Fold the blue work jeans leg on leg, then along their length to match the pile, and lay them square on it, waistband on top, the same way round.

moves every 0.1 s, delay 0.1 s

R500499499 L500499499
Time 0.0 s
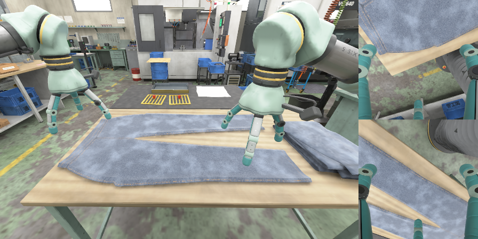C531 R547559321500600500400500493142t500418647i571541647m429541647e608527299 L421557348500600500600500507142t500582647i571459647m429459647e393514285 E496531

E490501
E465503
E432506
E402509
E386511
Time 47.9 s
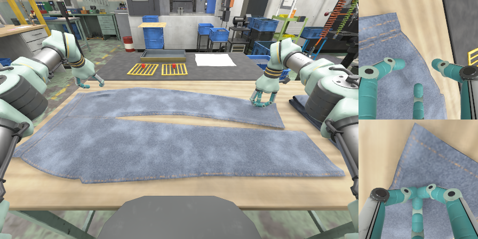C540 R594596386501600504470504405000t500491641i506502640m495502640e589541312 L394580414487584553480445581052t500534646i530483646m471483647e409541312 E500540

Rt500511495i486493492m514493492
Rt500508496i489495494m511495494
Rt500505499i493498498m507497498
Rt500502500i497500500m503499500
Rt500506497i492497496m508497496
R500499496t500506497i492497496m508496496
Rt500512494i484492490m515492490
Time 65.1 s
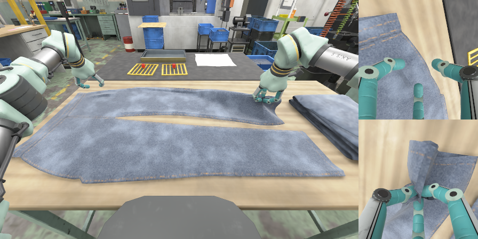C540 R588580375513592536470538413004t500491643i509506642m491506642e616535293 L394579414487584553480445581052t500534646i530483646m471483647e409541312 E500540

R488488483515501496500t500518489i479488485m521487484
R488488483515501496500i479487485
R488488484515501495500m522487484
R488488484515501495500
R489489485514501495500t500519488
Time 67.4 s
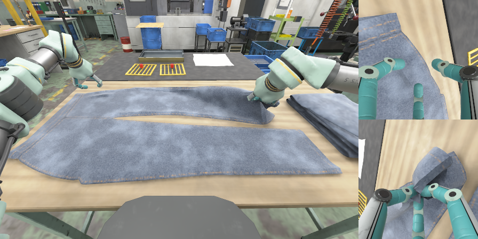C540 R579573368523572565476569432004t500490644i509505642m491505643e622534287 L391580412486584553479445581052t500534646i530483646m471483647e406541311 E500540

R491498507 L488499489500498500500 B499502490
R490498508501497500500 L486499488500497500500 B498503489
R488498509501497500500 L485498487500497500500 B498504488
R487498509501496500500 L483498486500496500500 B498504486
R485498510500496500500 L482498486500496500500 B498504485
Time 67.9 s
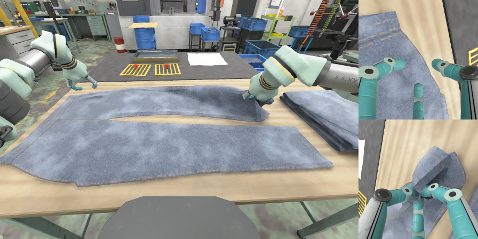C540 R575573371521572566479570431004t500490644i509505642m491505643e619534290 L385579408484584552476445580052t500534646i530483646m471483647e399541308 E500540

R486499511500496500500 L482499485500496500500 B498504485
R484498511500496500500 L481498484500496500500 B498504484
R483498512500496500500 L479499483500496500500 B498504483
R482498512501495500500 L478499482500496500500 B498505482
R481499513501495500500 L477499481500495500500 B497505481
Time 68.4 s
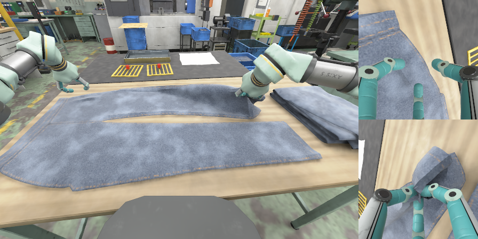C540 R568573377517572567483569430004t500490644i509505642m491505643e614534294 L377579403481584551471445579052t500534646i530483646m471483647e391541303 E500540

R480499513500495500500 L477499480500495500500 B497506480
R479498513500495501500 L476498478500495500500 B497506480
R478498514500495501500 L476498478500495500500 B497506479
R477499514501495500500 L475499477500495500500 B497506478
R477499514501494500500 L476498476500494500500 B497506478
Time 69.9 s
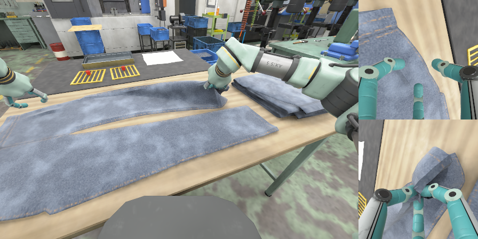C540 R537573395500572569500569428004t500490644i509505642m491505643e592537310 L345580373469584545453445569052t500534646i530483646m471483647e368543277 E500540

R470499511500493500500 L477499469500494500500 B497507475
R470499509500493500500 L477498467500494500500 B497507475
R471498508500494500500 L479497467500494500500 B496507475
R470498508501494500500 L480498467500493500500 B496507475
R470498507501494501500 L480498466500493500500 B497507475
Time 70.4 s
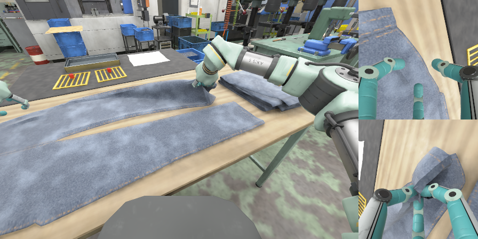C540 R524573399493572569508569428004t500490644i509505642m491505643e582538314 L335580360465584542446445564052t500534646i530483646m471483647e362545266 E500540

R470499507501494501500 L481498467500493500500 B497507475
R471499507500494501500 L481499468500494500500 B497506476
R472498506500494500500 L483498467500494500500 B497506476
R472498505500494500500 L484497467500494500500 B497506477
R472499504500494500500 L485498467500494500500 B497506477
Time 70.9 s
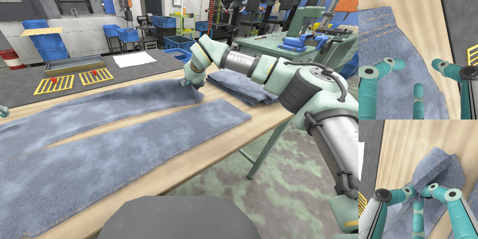C540 R511573403487572568513569429004t500490644i509505642m491505643e572539317 L327580347462584539441445559052t500534646i530483646m471483647e358547255 E500540

R473498503501494500500 L485498468499494500500 B497506478
R474498503501494500500 L486498469499495500500 B497506479
R475498502501494500500 L487498470500495500500 B497506479
R475498502500495501500 L488498470500495500500 B497506480
R476498502500495501500 L489498471500495500500 B497506481
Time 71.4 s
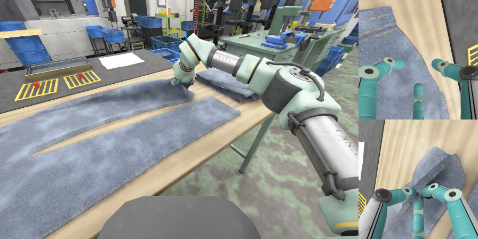C540 R501573405482572567519569431004t500490644i509505642m491505643e564540319 L321580335459584536437446555052t500534646i530483646m471483647e356549247 E500540

R477498501500495500500 L490498472500495500500 B498505482
R478498501500495500500 L490498473500495500500 B498505482
R479499501500496500500 L492498475500496501500 B498504483
R481499500500496501500 L492498476500496500500 B498504484
R482498499501496500500 L493498476500496500500 B498504485
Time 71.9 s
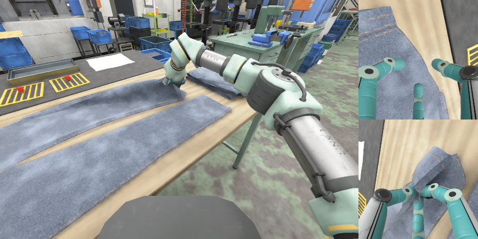C540 R490573406477572565524569432004t500490644i509505642m491505643e555540319 L316580324456584533433445550052t500534646i530483646m471483647e355551238 E500540

R483498499501497500500 L494498478500496500500 B498504486
R484498499501497500500 L494498479 B498504487
R485499499500497500500 L495498481500497500500 B498503488
R488499499500497500500 L496498483500497500500 B498503489
R489498498500497500500 L497497485500497500500 B499503491
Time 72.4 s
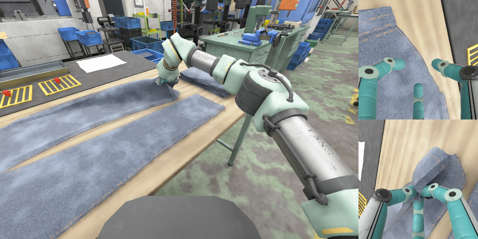C540 R482573407474572564527569433004t500490644i509505642m491505643e547541319 L313580315455584531430445547052t500534646i530483646m471483647e355553232 E500540

R490498498 L497498486 B499502492
R491498498500498501500 L497499488500498500500 B499502493
R493498498 L499498489 B499502494
R494498498 L499497491500498500500 B499501495
R496499498501499500500 L499498493 B499501496
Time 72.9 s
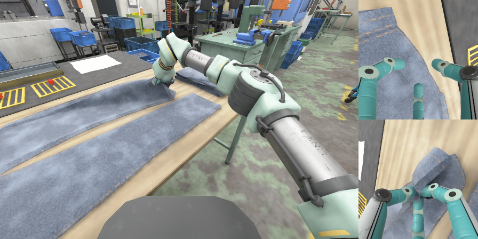C540 R478573407472572563529569434004t500490644i509505642m491505643e544541319 L311580310454584529429445544052t500534646i530483646m471483647e355554228 E500540

R498499499 L500498494 B500501497
hold
R500499499500499500500
R501498498
hold
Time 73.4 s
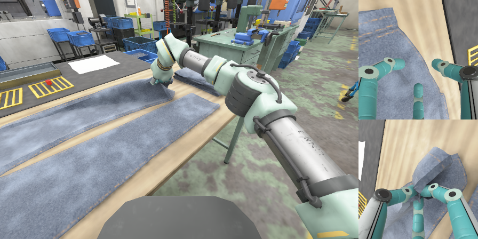C540 R476573407471572563530570435004t500490644i509505642m491505643e543541319 L311580308454584529428446544052t500534646i530483646m471483647e355554227 E500540

hold
hold
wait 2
E504499
E522497
E552495
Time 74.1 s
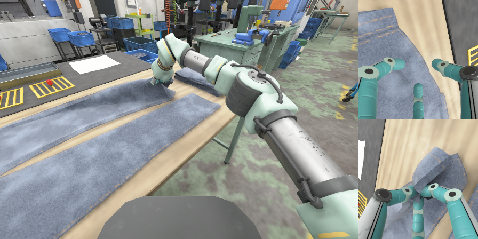C540 R481573407472572564529570434004t500490644i509505642m491505643e545541318 L313580312454584530429446545052t500534646i530483646m471483647e355554230 E501540

E587492
E615490
E631488
E631488
E616490
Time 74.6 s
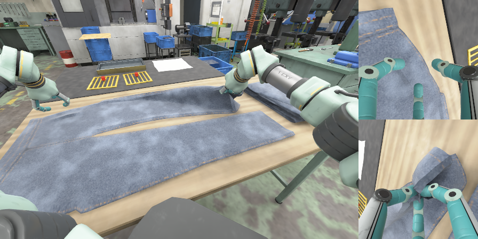C538 R570574393506572569493570428004t500490644i509505642m491505643e583542284 L377581391474584548460446574052t500534646i530483646m471483647e375555299 E530537

E586493
E551496
hold
hold
hold
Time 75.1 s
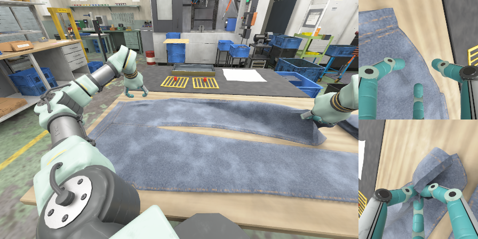C536 R627575356531572562468570436004t500490644i509505642m491505643e599543249 L447582424494584554490446583052t500534646i530483646m471483647e411556339 E552536

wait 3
Lt500506500i505497500m494496500
L500498498499500500500t500510500i508495500m491495500
L501498498497500500500
L502498499495500499500
L502498500493500499500
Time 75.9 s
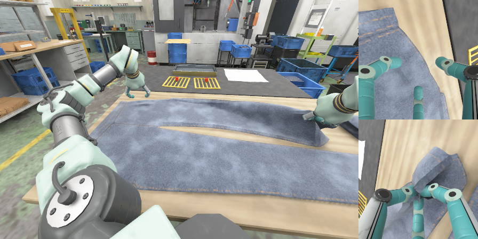C536 R627575355531572562468570436004t500490644i509505642m491505643e599543249 L447582424494585552490447584069t500543646i537479646m463479647e412556340 E552536

L502499500492500499500
L503500499490500499500
L503501499489500499500
L504501499488500498500
L503502499488500498500
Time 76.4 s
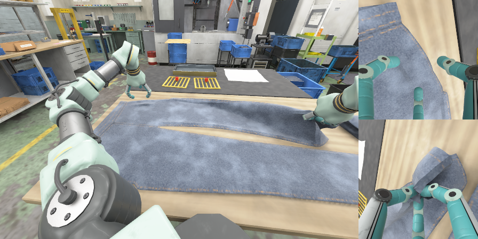C536 R627575355531572562468570436004t500490644i509505642m491505643e599543249 L448583424495591541489459591071t500544646i537479646m462478647e418553344 E552536

L503503500487500498500
L502504500487500499500
L502505500488500499500
L502506499488500499500
L502507499488500498500
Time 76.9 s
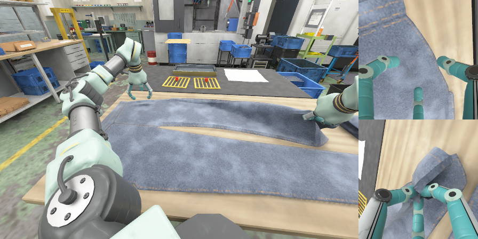C536 R627575355531572562468570436004t500490644i509505642m491505643e599543249 L450585424497597523488477597071t500544646i537479646m462478647e426551349 E552536

L502507499488500498500
L502508500488500499500
L502508500488500499500
L501509499490499499500
L501511498493499499500
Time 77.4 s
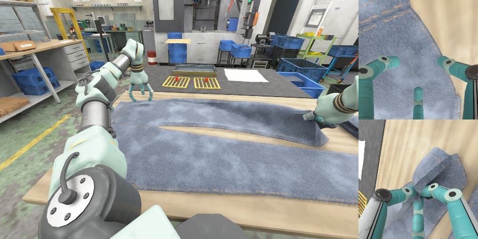C536 R627575355532572562468570436004t500490644i509505642m491505643e599543249 L451590424500600505488495599071t500544646i537479646m462478647e437547354 E552536

L500513498496500500500
L500514498498500500500
L500513498
L501512498
L500508498
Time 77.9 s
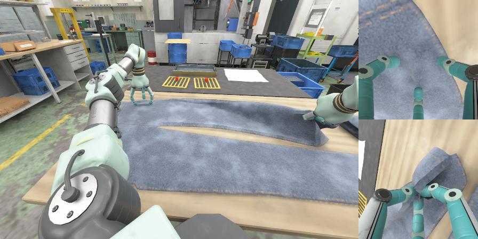C536 R627575355531572562468570436004t500490644i509505642m491505643e599543249 L451596424500600500487500599071t500544646i537479646m462478647e439549355 E552536

L501505498
hold
hold
Li500499501m499499501
Li500498501m499498501
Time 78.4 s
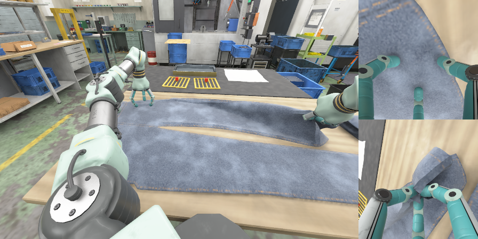C536 R627575355531572562468570436004t500490644i509505642m491505643e599543249 L451597424500600500487500599071t500544646i538479646m463479646e439550356 E552536

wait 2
Li500498501
Lt500498500i498499501m501499501
Lt500495499i493503499m506503499
Lt500487498i483508497m516509497
Lt500482496i476512493m523513493
Lt500486497i482510495m518510495
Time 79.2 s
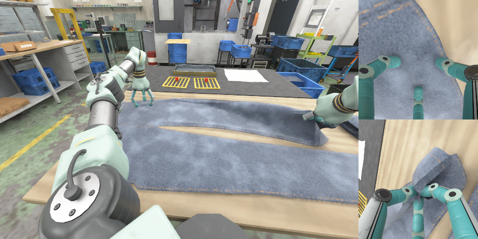C536 R627575356531572562468570436004t500490644i509505642m491505643e599543249 L451597424500600499487501599054t500536645i531482645m470483645e440550356 E552536

Lt500493499i492505498m509505498
Lt500498501i500501502m501500502
Lt500501502i503499503m497498503
Lt500501502i503498503
Lt500502501i504498502m496498502
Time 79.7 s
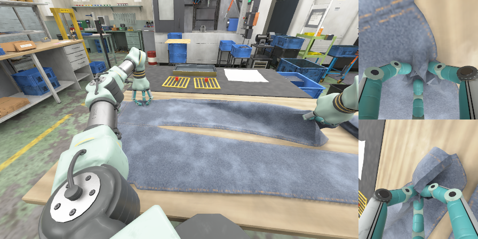C536 R627575355531572562468570436004t500490644i509505642m491505643e599543249 L451598424500600500487500599031t500526644i519489643m481489643e439550355 E552536

Lt500507501i509495502m491495502
Lt500512502i513493503m487492503
L499500498t500512501i513492502m487492502
Lt500510501i513493502m487493502
Lt500507501i512493502m488494502
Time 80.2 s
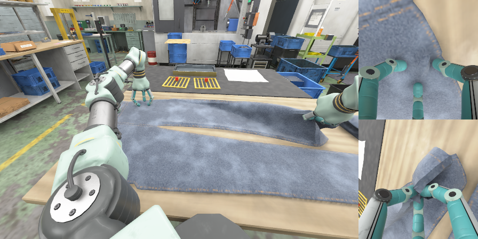C536 R627575355531572562468570436004t500490644i509505642m491505643e599543249 L451597424500600500487500599051t500537646i527484645m473484645e439550355 E552536

Li511494502m488494502
Lt500502501i507496502m492496502
Lt500497499i498502500m503502500
Lt500488497i488508497m514508497
Lt500481495i479513492m522513492
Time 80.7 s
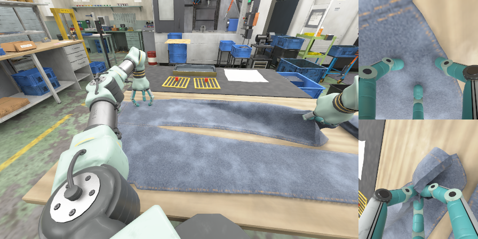C536 R627575356531572562468570436004t500490644i509505642m491505643e599543249 L451597424500600500487500599052t500537646i528484645m471483645e439550356 E552536

Lt500483495i480512492m521512492
Lt500491498i490506497m511506497
Lt500498502i500500503m501500503
Lt500502503i505497505m495497505
Li504497504
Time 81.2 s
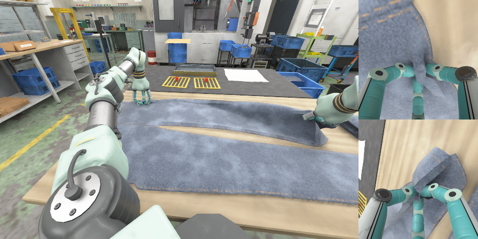C536 R627575355531572562468570436004t500490644i509505642m491505643e599543249 L451598424500600500487500599019t500522644i514493642m487492642e439550355 E552536

Lt500504502i505497503m495497503
Lt500507502i509495503m490495503
Lt500511502i514492503m485492503
Lt500510502i514492503m485492503
Lt500509501i513492502m486492502
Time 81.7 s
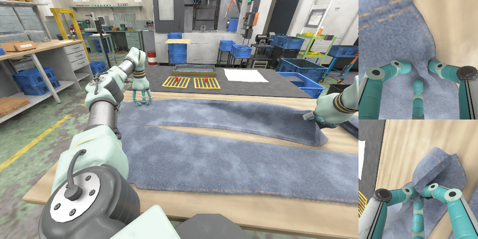C536 R627575355531572562468570436004t500490644i509505642m491505643e599543249 L451598424500600500487500599039t500531646i522487645m478487645e439550355 E552536

Lt500506501i512493502m488493502
Lt500505501i512494502m489494502
Lt500502501i507496502m493497502
Lt500496499i496503500m504503500
Lt500485495i483510494m517510494
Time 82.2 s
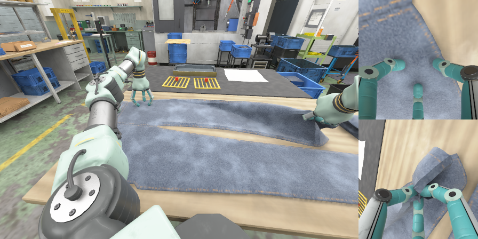C536 R627575355531572562468570436004t500490644i509505642m491505643e599543249 L451597424500600500487500599051t500535646i528484646m472483646e439550355 E552536

Lt500476491i472516487m527516487
Lt500479492i475514487m525515487
Lt500491498i489506496m511506496
Lt500500503i501499504m499499504
Lt500504504i504497505m496497505
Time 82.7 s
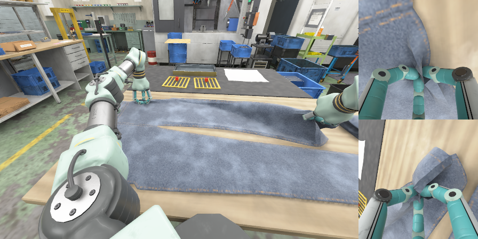C536 R627575355531572562468570436004t500490644i509505642m491505643e599543249 L451598424500600500487500599005t500515641i507496638m492496639e439550355 E552536

Lt500503503i505497505m496497505
Lt500503502i505497504m495497504
Lt500527506i503498503m497498503
Lt500520503i478513494m522513494
Lt500506498i470517488m530518488
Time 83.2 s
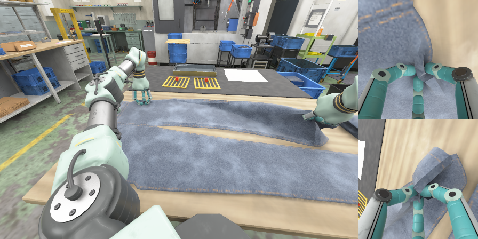C536 R627575355531572562468570436004t500490644i509505642m491505643e599543249 L451597424500600500487500599018t500531647i509495644m491495644e439550355 E552536

Lt500496497i476514491m524514491
Li491501496m509501496
Lt500498501i509490500m490490500
Lt500499502i518485500m482486500
L500501498t500499502i521484501m478483501
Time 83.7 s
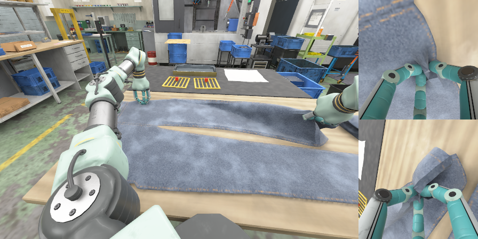C536 R627575356531572562468570436004t500490644i509505642m491505643e599543249 L451598424500600500487500599012t500528645i507501644m493500644e439550355 E552536

Lt500500502i520483502m479484502
Li515486501m484487501
Lt500500501i511489501m489490501
Lt500498500i502498501m498498501
Lm502502501
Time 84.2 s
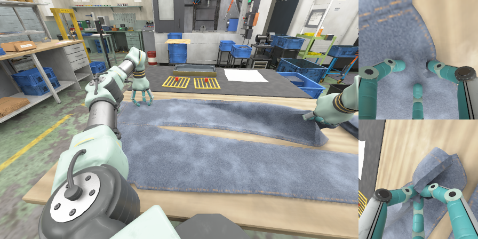C536 R627575355531572562468570436004t500490644i509505642m491505643e599543249 L451597425500600501487499599046t500527647i528482645m472482645e439550355 E552536

Li501501501m499501501
Lt500488496i488508496m512508496
Lt500478490i476515489m524514489
Lt500475487i471517484m529517484
Lt500483492i479512489m521512489
Lt500492498i492506498m508505498
